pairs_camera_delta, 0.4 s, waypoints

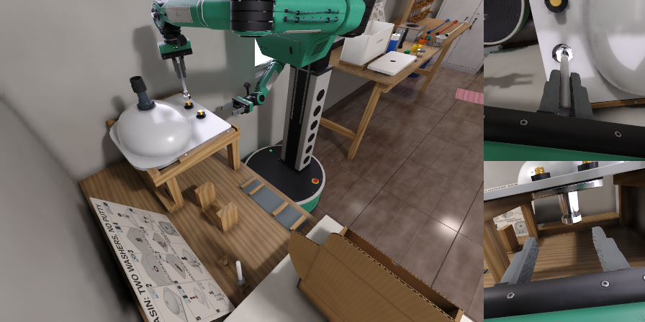R -65 -253 1114, -70 43 -57, -71 -47 53, 66. L -238 -341 883, 5 71 70, -91 32 -26, 11. Base. Camera 751, -5 -71 -70

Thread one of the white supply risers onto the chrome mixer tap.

R: position x=+1 y=+1 z=-1 rotation rx=+0.2 ry=-0.1 rz=+0.0 | L: position x=-4 y=-1 z=+10 rotation rx=+0.1 ry=-0.2 rz=+0.1 grip=-11 | base forward=+0 left=+0 turn_left=+0.0
